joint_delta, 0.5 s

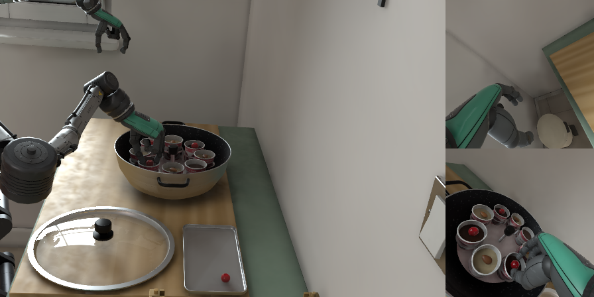R joints 57 60 -53 129 36 -88 69, 482 -201 111, 6 -2 -100, 98 -19 6, 10, tips 15 30 124, 16 65 126, 6 44 70, -9 41 62, -21 40 56. L joints 81 88 -60 107 81 -68 21, 504 415 214, 0 0 -100, -100 1 0, 62, tips 15 -8 125, 24 -86 126, 7 -85 125, -10 -41 66, -21 -39 59. Torso joints 237. Base. Camera 147 -1441 744, 36 83 -42, 93 -35 9

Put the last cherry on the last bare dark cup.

R512552549496568516458507t500495500i499504500m500500504r500500503l500499502 L500500500501499499501499t500500500i500500500m500501500r500500499l500500500 B500500500
